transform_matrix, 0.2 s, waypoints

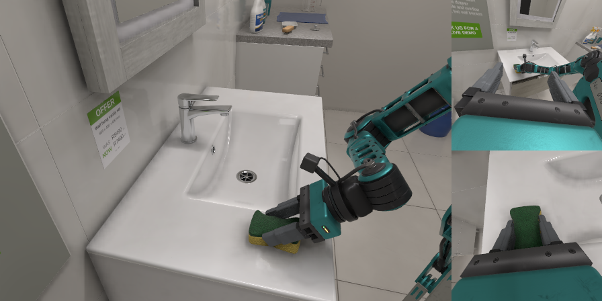R 458 -328 836, 55 -53 -64, -70 -72 0, 49. L 311 64 1191, 26 -93 -26, -96 -28 1, 94. Camera 729 -57 1275, -43 -70 -57, -85 52 0
right matrix: 0.458 -0.696 0.552 0.458 -0.448 -0.718 -0.533 -0.328 0.768 -0.003 -0.641 0.836; gripper: 0.049
left matrix: 0.079 -0.961 0.264 0.311 -0.248 -0.275 -0.929 0.064 0.966 0.008 -0.260 1.191; gripper: 0.094

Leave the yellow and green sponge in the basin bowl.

right matrix: 0.462 -0.696 0.550 0.484 -0.447 -0.718 -0.533 -0.323 0.766 0.001 -0.643 0.833; gripper: 0.048
left matrix: 0.080 -0.961 0.263 0.312 -0.248 -0.275 -0.929 0.064 0.965 0.009 -0.260 1.191
